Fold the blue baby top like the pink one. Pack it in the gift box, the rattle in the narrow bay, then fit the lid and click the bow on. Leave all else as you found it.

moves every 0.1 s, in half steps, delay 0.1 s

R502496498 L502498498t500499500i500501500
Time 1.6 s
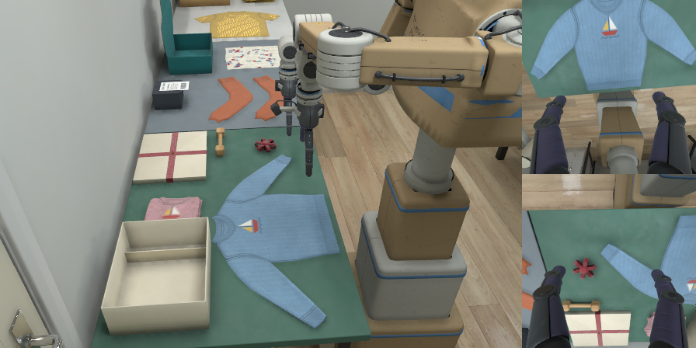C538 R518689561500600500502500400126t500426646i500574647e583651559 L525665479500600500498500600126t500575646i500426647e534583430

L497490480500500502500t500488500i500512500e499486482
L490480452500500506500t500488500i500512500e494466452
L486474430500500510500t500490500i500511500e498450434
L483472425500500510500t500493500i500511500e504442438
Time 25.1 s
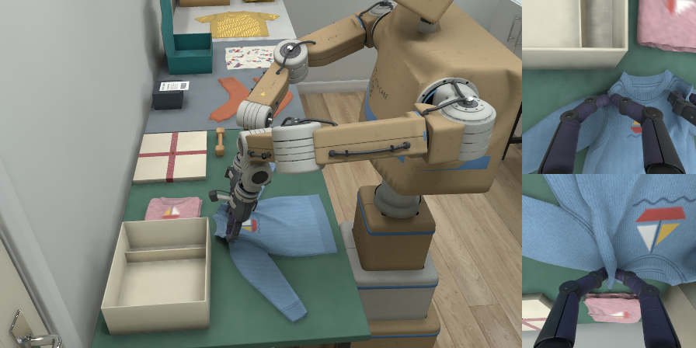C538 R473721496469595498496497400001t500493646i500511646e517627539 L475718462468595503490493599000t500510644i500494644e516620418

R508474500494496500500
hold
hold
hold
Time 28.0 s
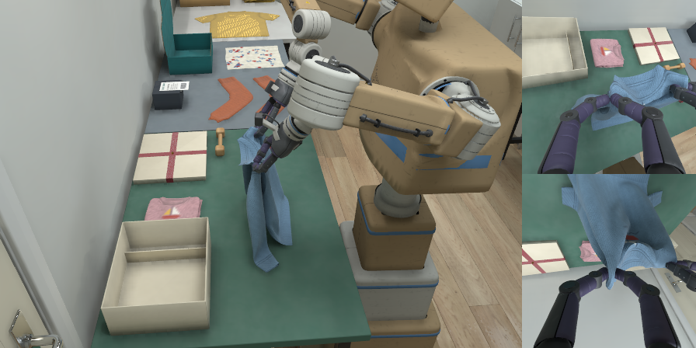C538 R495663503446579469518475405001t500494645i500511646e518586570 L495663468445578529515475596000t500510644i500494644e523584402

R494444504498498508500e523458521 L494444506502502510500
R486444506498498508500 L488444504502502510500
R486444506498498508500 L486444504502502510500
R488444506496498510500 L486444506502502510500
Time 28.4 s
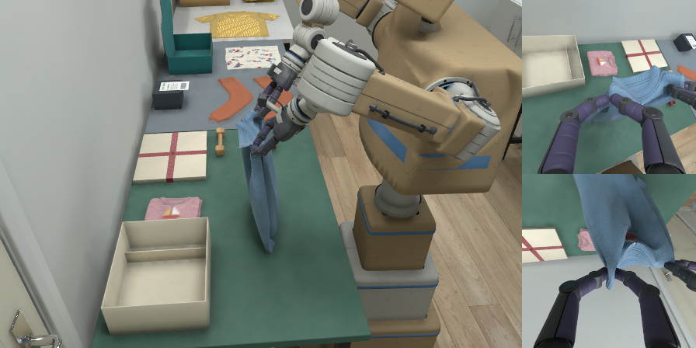C538 R494651504442574467522475406001t500494645i500511646e523577573 L494651469440574531518475595000t500509644i500494644e527577401

R490448504496498510500 L490448506502502508500
R494466502 L494464502500502506500
R500486500 L500486500
R502496500
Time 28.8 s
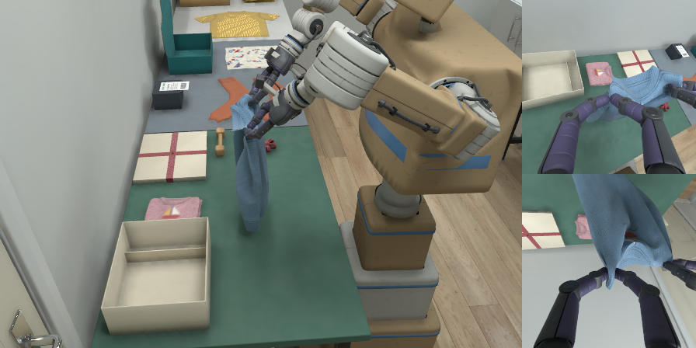C538 R491641505438570465524474406001t500494645i500511646e526573578 L491641470437570533521475594000t500509644i500494644e530573398

hold
hold
hold
hold
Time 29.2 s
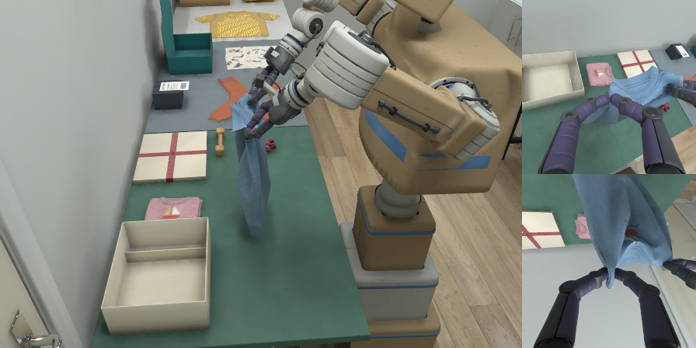C538 R491641505438570465524474406001t500494645i500511646e526573578 L491642470436570533521475594000t500509644i500494644e530573398

hold
hold
hold
hold
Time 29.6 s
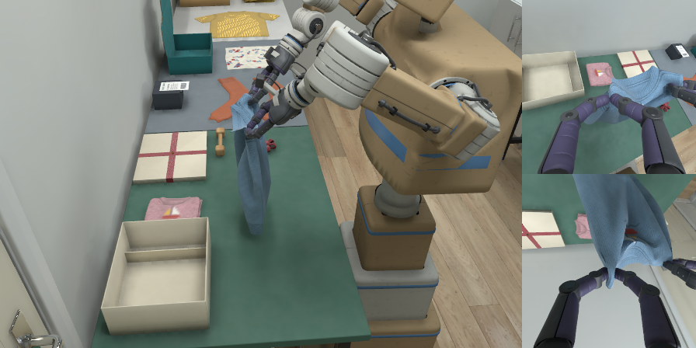C538 R491641505438570465524474406001t500494645i500511646e526573578 L491642470436570533521475594000t500509644i500494644e530573399

hold
hold
hold
hold
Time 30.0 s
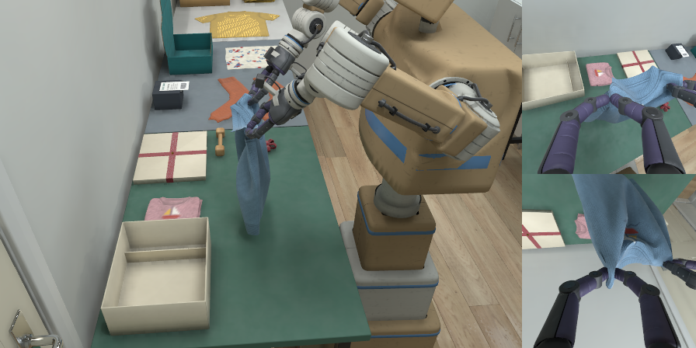C538 R491641505438570465524474406001t500494645i500511646e526573578 L491642470436570533521475594000t500509644i500494644e530573399

hold
hold
hold
hold
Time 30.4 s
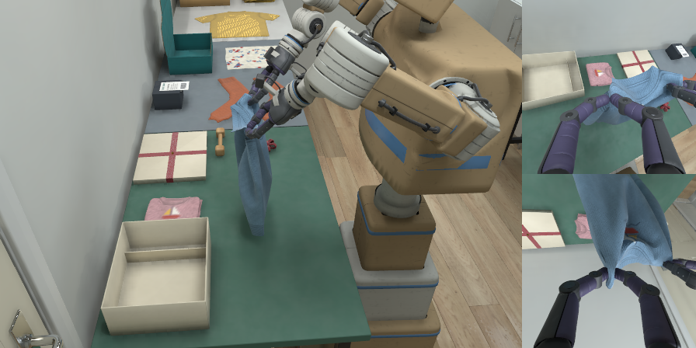C538 R491641505438570465524474406001t500494645i500511646e526573578 L491642470436570533521475594000t500509644i500494644e530573399

B500499500
B500490500
B500475500
B500463500
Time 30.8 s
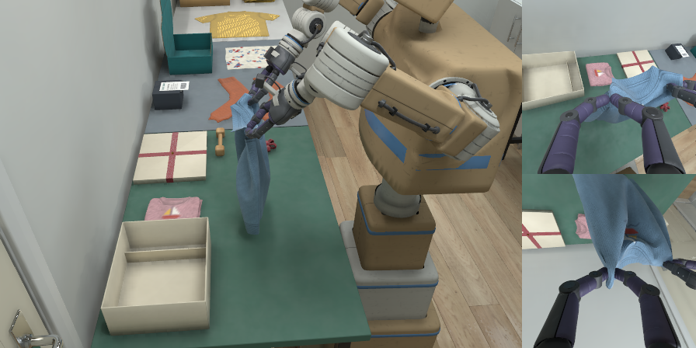C538 R491641505438570465524475406001t500494645i500511646e526573580 L491642471436570533521475594000t500509644i500494644e530573400

B500458500
B500462500
B500474500
hold
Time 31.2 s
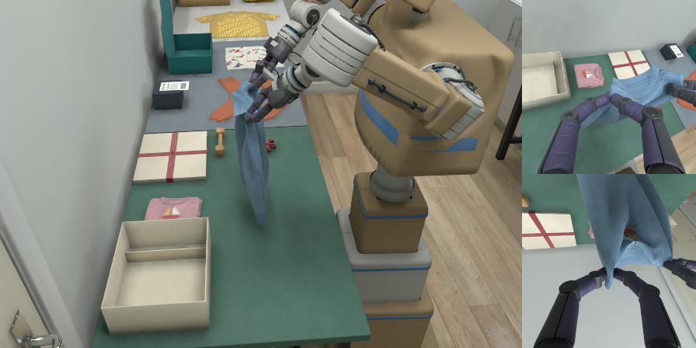C538 R490641524438570464524474407001t500494645i500511646e526573596 L491641489436570533521475595000t500509644i500493644e529573417

hold
hold
hold
hold
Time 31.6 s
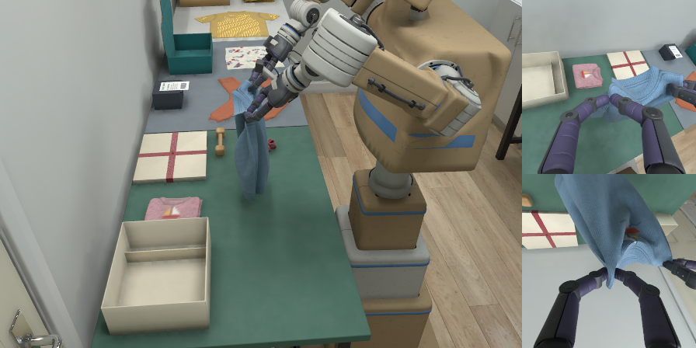C538 R490641524438570465524475406001t500494645i500511646e526573598 L491642489436570533521474594000t500509644i500493644e529573418

R502498504 L502498504
hold
hold
R504496498
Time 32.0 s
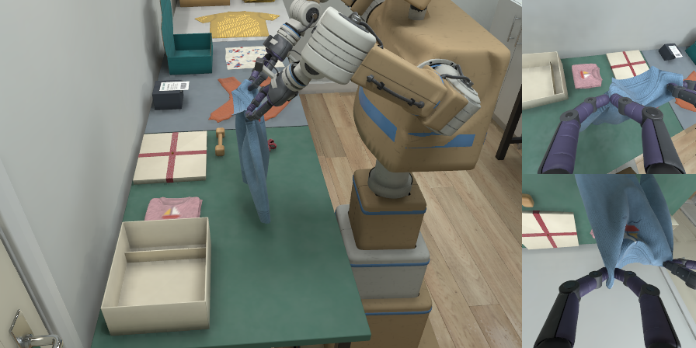C538 R490641525438570465524474406001t500494645i500511646e526573598 L491642490436570533521475594000t500509644i500493644e529573419

L504496500
hold
hold
hold
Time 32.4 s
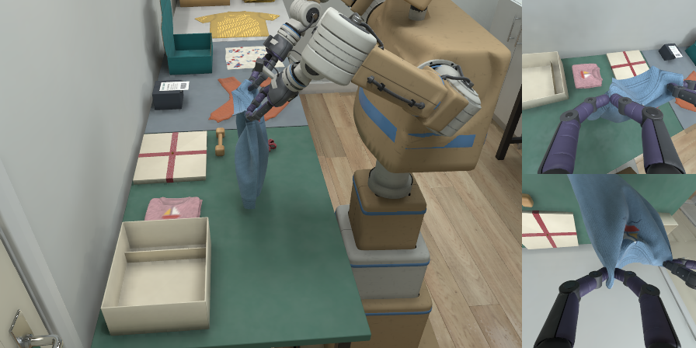C538 R490641525438570465524474406001t500494645i500511646e526573598 L491642490436570533521475594000t500509644i500493644e529573418

hold
hold
hold
hold
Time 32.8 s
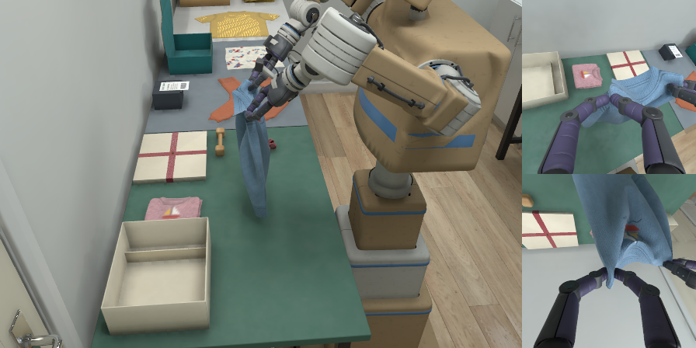C538 R490641525438570465524474406001t500494645i500511646e526573598 L491642490436570533521475594000t500509644i500493644e529573418

hold
hold
hold
hold
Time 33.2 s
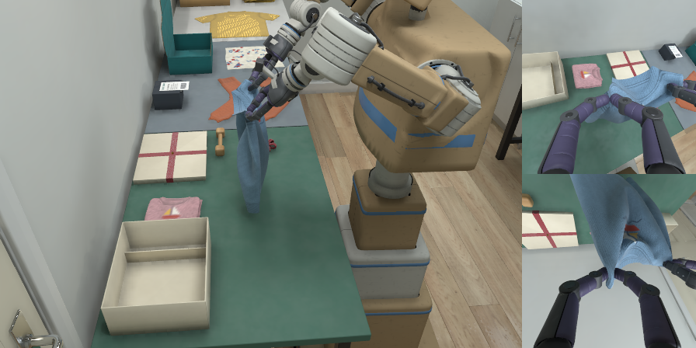C538 R490641525438570465524474406001t500494645i500511646e526573598 L491642490436570533521475594000t500509644i500493644e529573418

hold
hold
hold
hold
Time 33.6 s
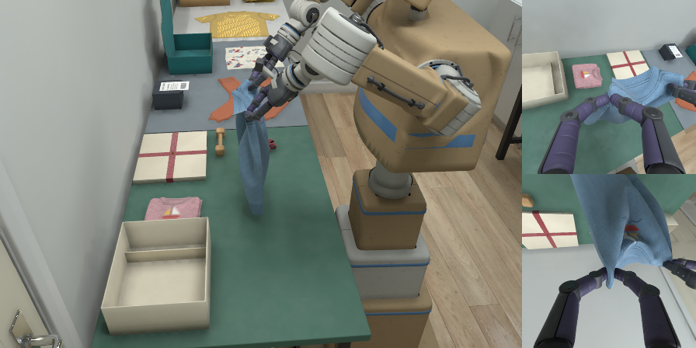C538 R490641525438570465524474406001t500494645i500511646e526573598 L491642490436570533521475594000t500509644i500494644e529573418

hold
hold
hold
hold
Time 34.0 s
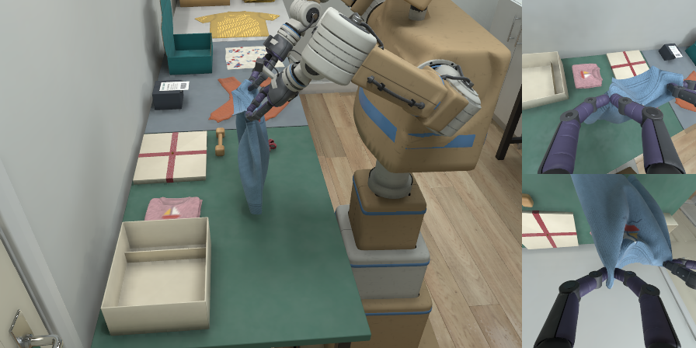C538 R490641525438570465524474406001t500494645i500511646e526573598 L491642490436570533521475594000t500509644i500494644e529573418

hold
hold
hold
hold
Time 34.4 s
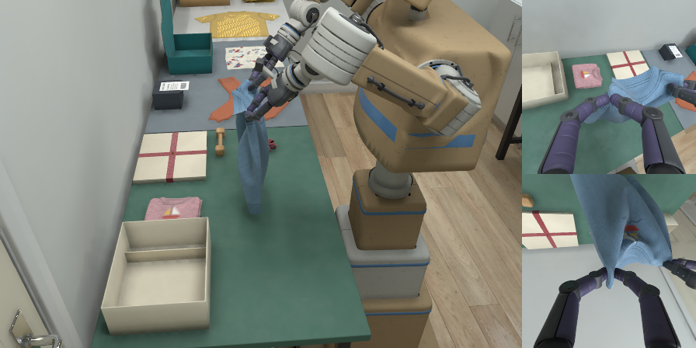C538 R490641525438570465524474406001t500494645i500511646e526573598 L491642490436570533521475594000t500509644i500494644e529573418

hold
hold
hold
hold
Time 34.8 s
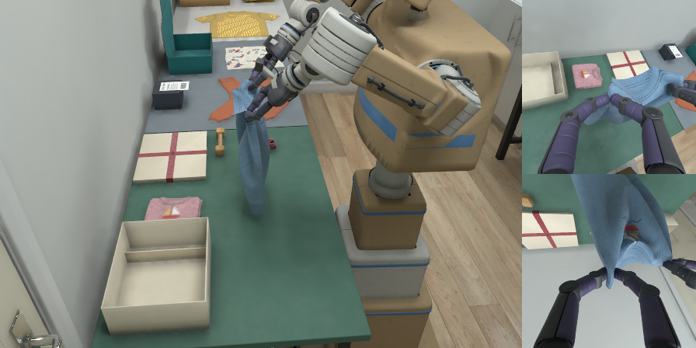C538 R490641525438570465524474406001t500494645i500511646e526573598 L491642490436570533521475594000t500509644i500494644e529573418

hold
hold
hold
hold
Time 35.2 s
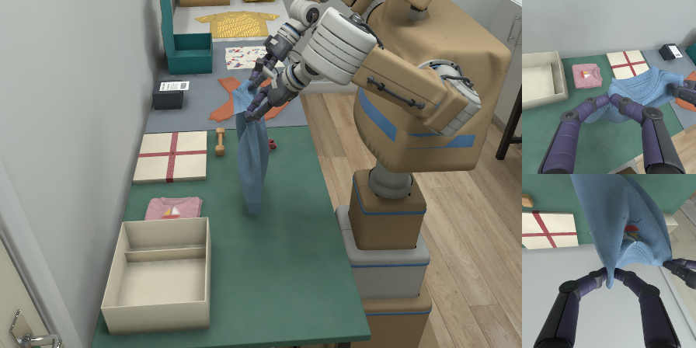C538 R490641525438570465524474406001t500494645i500511646e526573598 L491642490436570533521475594000t500509644i500494644e529573418

hold
hold
R494498502500500502500 L494498502500500502500
R484498505 L484498503
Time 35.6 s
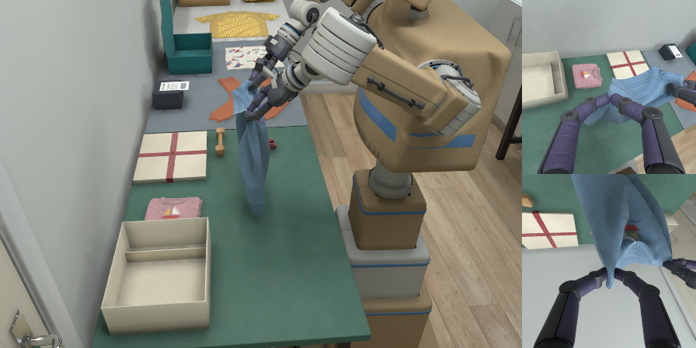C538 R490641525438570465524474406001t500494645i500511646e526573598 L491642490436570533521475594000t500509644i500494644e529573418

R478498507500500504500 L478498503500500504500
R478498507 L478496505
R480498507498500504500 L480496505500500504500
R478498507498500504500 L480496503500500504500
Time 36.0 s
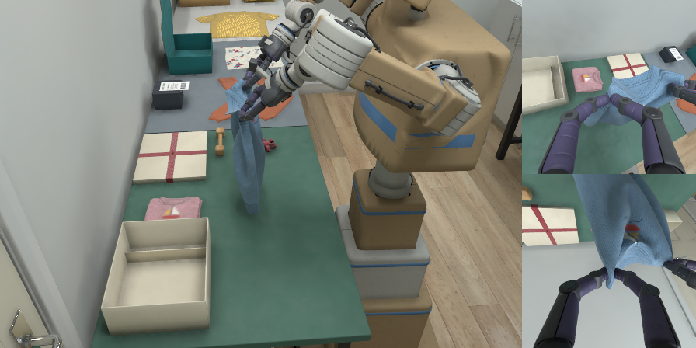C538 R486641526437569465525475406001t500494645i500511646e525575600 L486642491435569533522475594000t500509644i500494644e528575418

R472498505500500504500 L472498503500500504500
R466498503500500506500 L466498501500500506500
R464498501 L464498501500500506500
R462498501500500506500 L462498499500500506500
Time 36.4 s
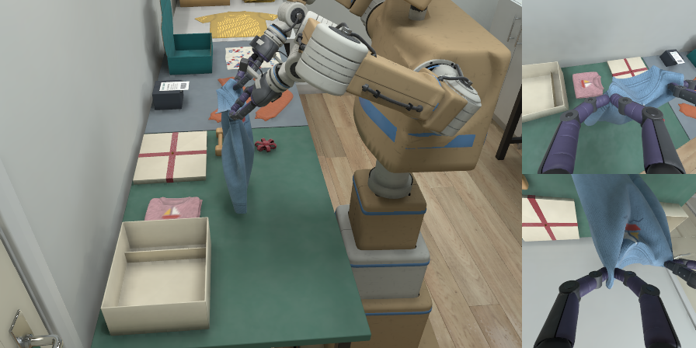C538 R479641527435567464526475407001t500494645i500511646e524579603 L480642491433567533523476594000t500509644i500494644e527578418

R464498501498500506500 L462498501500500506500
R464498501498500506500 L464498499500500506500
R462498501500500506500 L464498501
R464498501500500506500e494514498 L464498499500500506500
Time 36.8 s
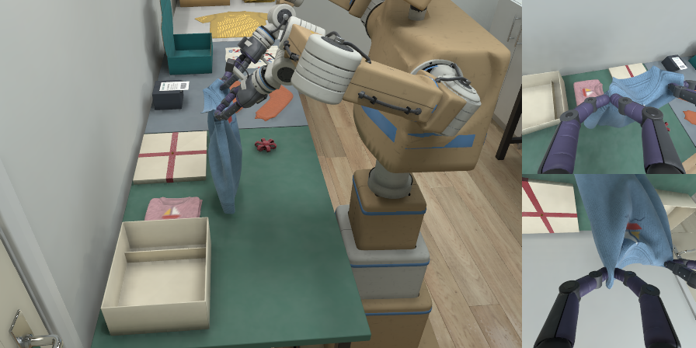C538 R469642527432564464527476407001t500494645i500511646e522584604 L470642492431564533523477595000t500509644i500494644e525583417

R474500499e496510500 L472500501
R480500499498500504500 L480500499500500504500
R484500499498500504500 L486500498500500504500
R484500501500500504500 L486500498500500504500
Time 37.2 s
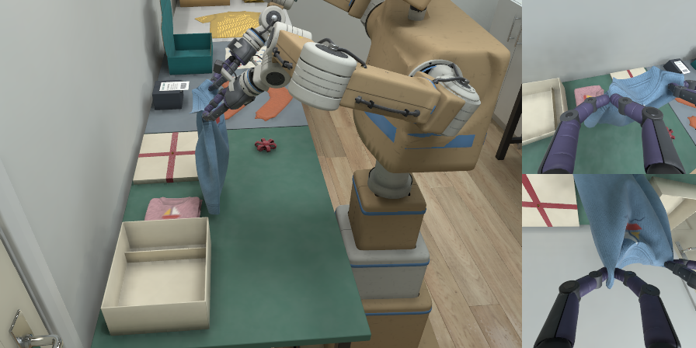C538 R464642527431562464527477407001t500494645i500511646e522585604 L464642492429563533524478595000t500509644i500494644e524585417

R484502501500500504500 L484502501500500504500
R486502498500500504500 L484502501500500504500
R492504500 L490504500
R498506500 L498506500
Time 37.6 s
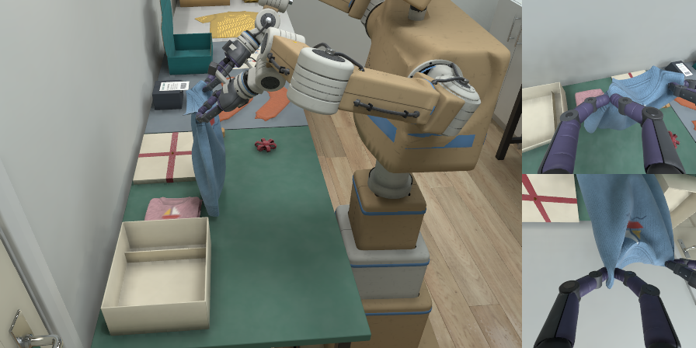C538 R459643527429561464528477407001t500494645i500511646e521588604 L460643492428561532525479595000t500509644i500494644e523587417

R500506500 L502506500
R500508500 L500506500
R500508498 L500508500
R500506498 L500508500
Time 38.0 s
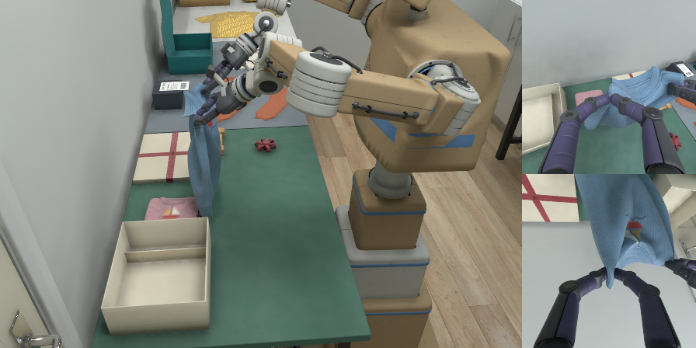C538 R459645527429560464528478407001t500494645i500511646e520589604 L459645492427561532525479595000t500509644i500494644e522588417

R502502500
hold
R504498500
hold
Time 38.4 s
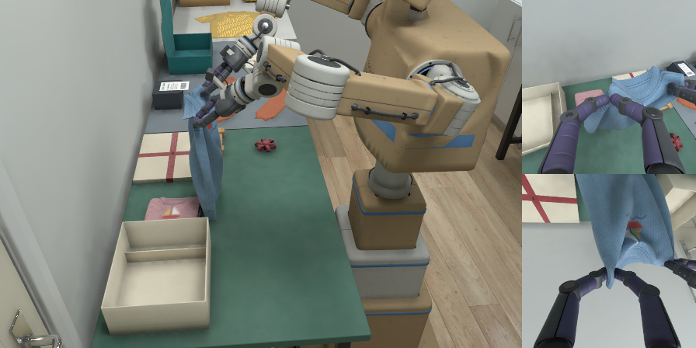C538 R458646527429560464528478407001t500494645i500511646e520590604 L458647492427560533525479595000t500509644i500494644e522589417

hold
hold
R502500500 L502502500
R502506500 L502506500
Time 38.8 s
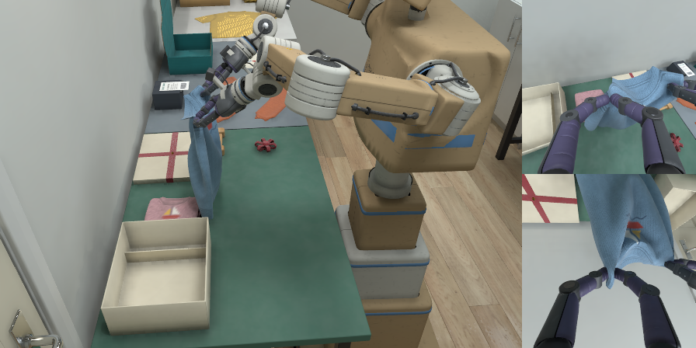C538 R458647527429560464528478407001t500494645i500511646e520590604 L458647492427560533525479595000t500509644i500494644e522590417

R510512500 L510512500
R520518501500500498500 L520518499500500498500
R526520501 L526520499
R528520501500500498500 L528520501500500498500e498506500
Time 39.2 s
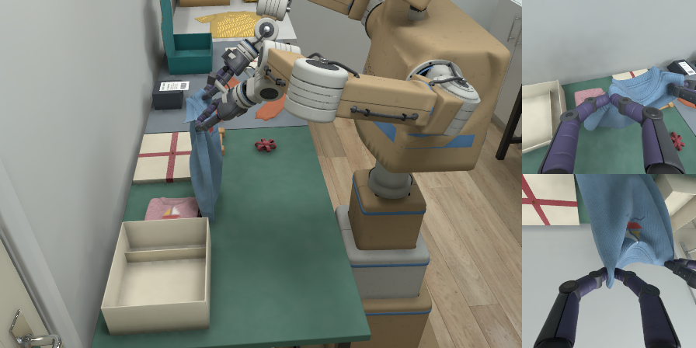C538 R460650527429561464528477407001t500494645i500511646e520592604 L460650492428561533524479595000t500509644i500494644e522591417

R526520499500500498500 L528520501e498504502
R526520499500500496500 L526520501500500498500
R526520499 L526522499500500496500
R528522501 L526522499
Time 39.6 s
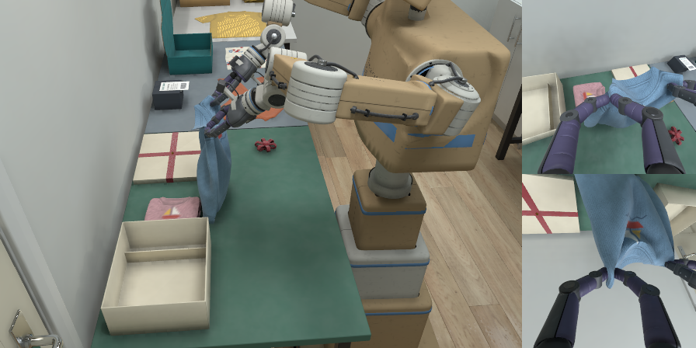C538 R465655527430562464527477407001t500494645i500511646e519594605 L465654492428562533524478595000t500509644i500494644e521592417

R530524501500500498500e498508500 L528524501500500496500
R532526501500498496500e498508500 L532526501
R534528499500498496500 L536528501502502496500
R534530501500500496500 L536530501502502496500
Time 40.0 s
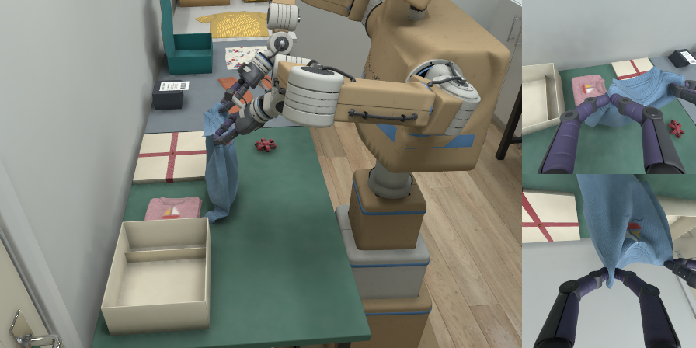C538 R471660527432563464527476407001t500494645i500511646e519595604 L471660492430563533524478595000t500509644i500494644e520594418

R534528499500500496500 L534528501
R534528499500498496500 L534528501500500496500
R534528501500498496500 L534530501
R536528501500500496500 L534530501502502496500
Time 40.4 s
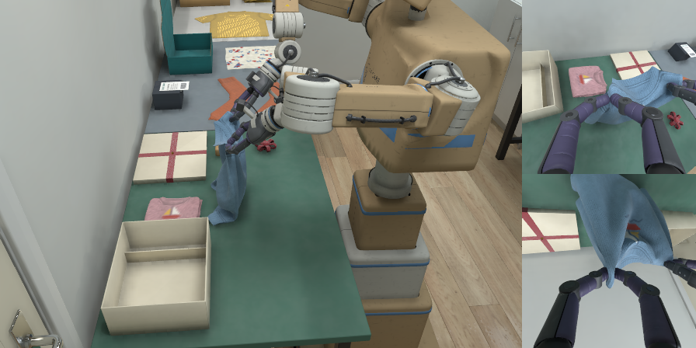C538 R477667527434565463527475407001t500494645i500511646e518599604 L478667492432565534524476594000t500509644i500494644e519598418

R534528501500500496500 L534528501502502496500
R536530499 L534528499
R534530501498500496500 L536530501500500496500
R534528501 L534528501
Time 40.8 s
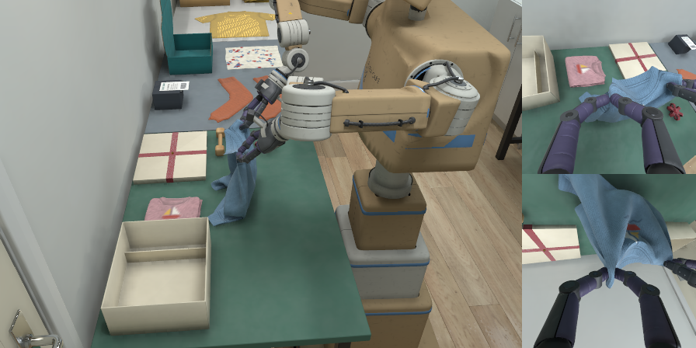C538 R484674528436567463527474407001t500494645i500511646e517603602 L484674492434566535524475594000t500509644i500494644e518602419

R534528501500498496500 L534530501500500496500
R536528499500498496500e496522496 L536530501502502496500
R536528499e498524492 L536530501502502496500
R534528499500500498500e498526494 L532526501e496520510
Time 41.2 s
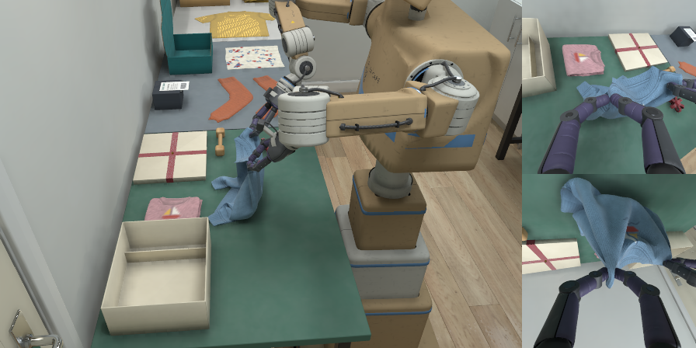C538 R491681528438568462527472408001t500494645i500511646e516608601 L491681492436568536524473593000t500509644i500494644e518607421

R522516499500500498500e498514498 L522514501500500498500e496510512
Re502506502 Le500506500
R504496500
hold
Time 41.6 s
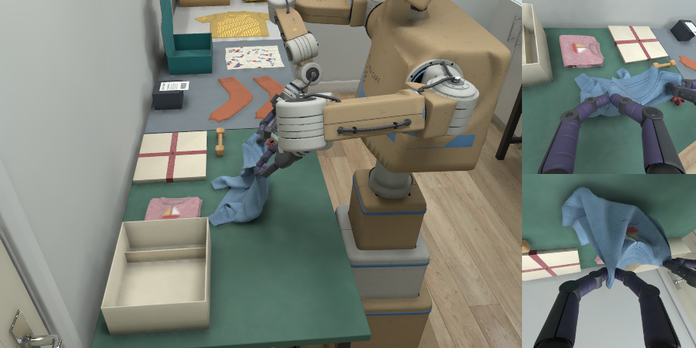C538 R495685528439569461526472408001t500494645i500511646e515611600 L495685492437569536524473593000t500509644i500494644e517610422

L504498500
hold
hold
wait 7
R516510499498498496500 L516510501500500496500
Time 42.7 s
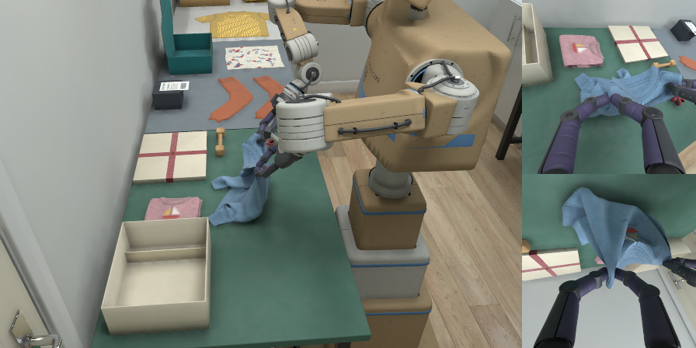C538 R495685528439569462526472408001t500494645i500511646e515611600 L495685492437569536524473593000t500509644i500494644e517610422

R530522499498498492500 L530522501502500494500
R536528501498500490500e502520502 L536528501502502492500
R538526501500498490500 L536528499502502490500
R536528499500498490500 L536528499502502490500
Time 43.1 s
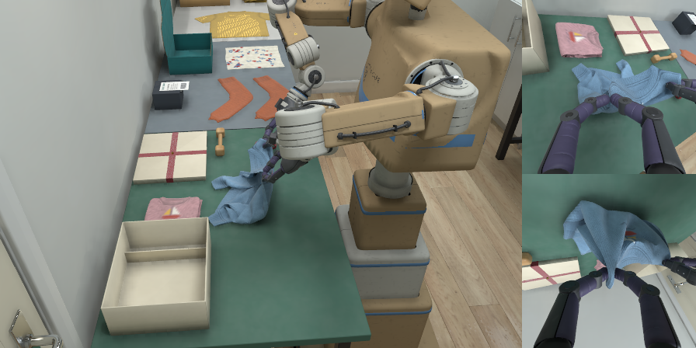C538 R501690528443572460525469408001t500494645i500511646e516615601 L501691492441572537523471593000t500509644i500494644e517614422

R536528499498498492500 L536528501502500490500
R536528501498498490500 L536526501502500490500
R536526503498498490500 L536526501502502492500e508526486
R536526501500498490500 L536528501502502492500e507530482
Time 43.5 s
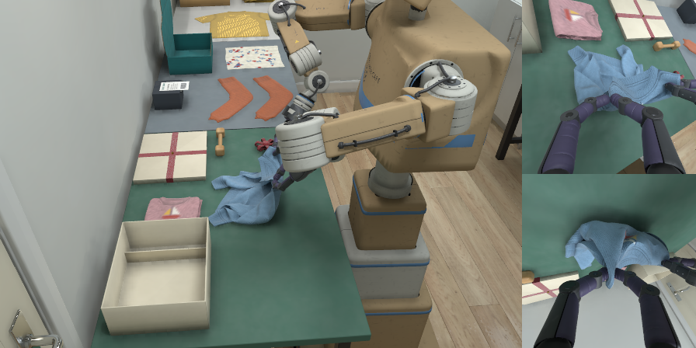C538 R508697528449575459524466409001t500494645i500511646e517621603 L508697492447575538521468592000t500509644i500494644e518619421

R536526499500500492500 L534528501504502490500e513528482
R534528499498500490500 L536528499504502490500e513530480
R534528499498498490500 L536526499502502490500e513534480
R534526501498498492500 L534526503502502490500e517534481
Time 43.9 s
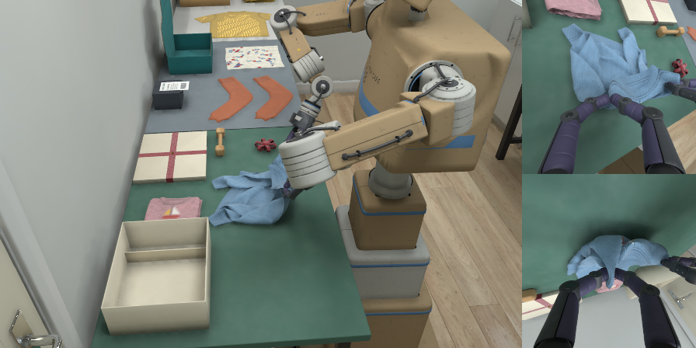C538 R515704528454578458522464409001t500494645i500511646e519628605 L515704492452578540520465592000t500509644i500494644e520626417

R534526501498498492500 L534526503502500492500e515534481
R530524501500498492500 L532522501502500494500e514528486
R528518499 L528520499e512522490
R526516499500500498500 L524518499502500496500e514522490
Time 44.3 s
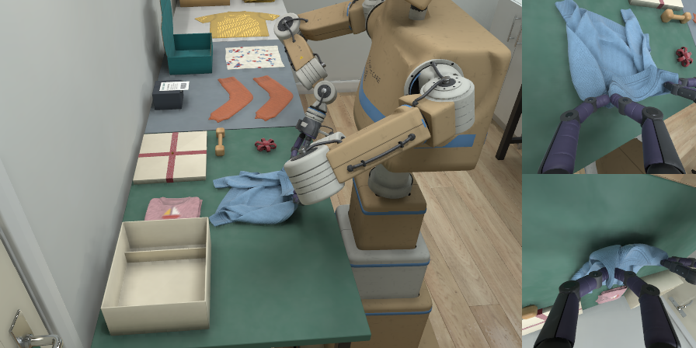C538 R522710528459580457521462410001t500494645i500511646e523635609 L522710492457581541518463591000t500509644i500494644e523633415

R526516501498500498500 L524516499
R524516501498500496500 L524514501500500498500
R524516499500500496500 L526516503500502498500
R524516499 L524516501500500496500
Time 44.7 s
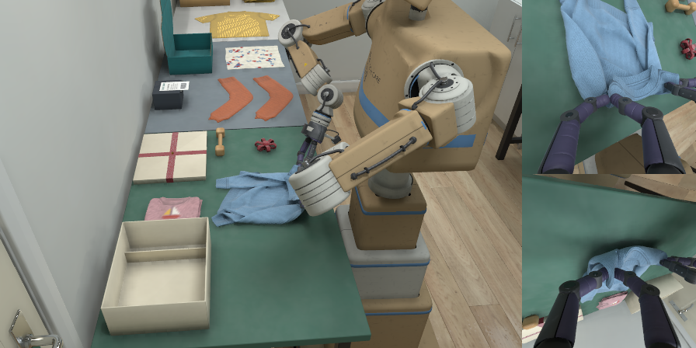C538 R527714528461581456520461410001t500494645i500511646e527641612 L527714492459581541517463591000t500509644i500494644e525638413

R526516499500500498500 L524516499502500496500
R524516501 L526516501
R526518501500500496500 L526518499500500498500
R524516501e510516500 L524516499500500498500
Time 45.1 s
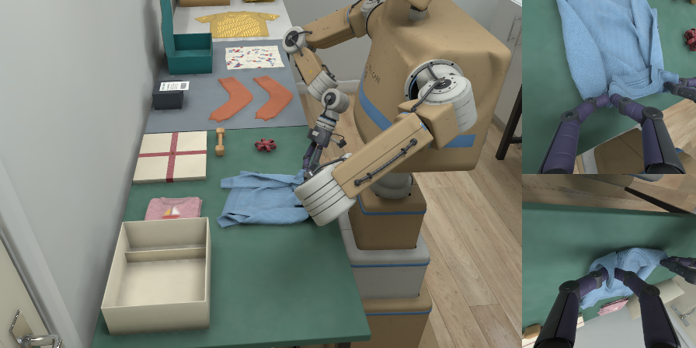C538 R532718528462582457519462410001t500494645i500511646e530647613 L532719492461582541517462591000t500509644i500494644e528643412

R524516499498500498500 L522516501500500498500
R516508499 L514508500
R506502500500500500500 L506500500
hold
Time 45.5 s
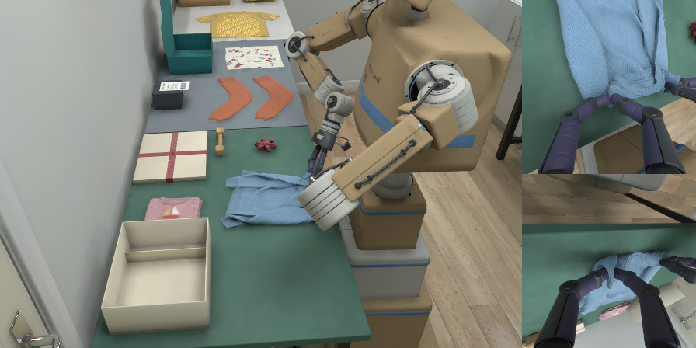C538 R535721528464582456519461410001t500494645i500511646e533650613 L535721492462583541516462591000t500509644i500494644e530646412

R502498500
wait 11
Rt500513494i500480491 Lt500484491i500524486
Rt500500498i500493496 Lt500496497i500509495
Rt500484501i500510500 Lt500513501i500487501
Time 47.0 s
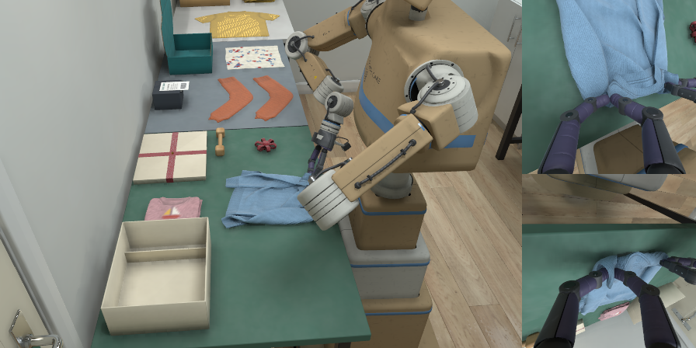C538 R535721528464583457519461410001t500494645i500511646e533650613 L535721492462583541516462591000t500510644i500494644e530646412

Rt500479501i500519501 Lt500521502i500476503
Rt500478501i500521501 Lt500520502i500474503
Rt500488500i500512500 Lt500510501i500485502
Ri500505500
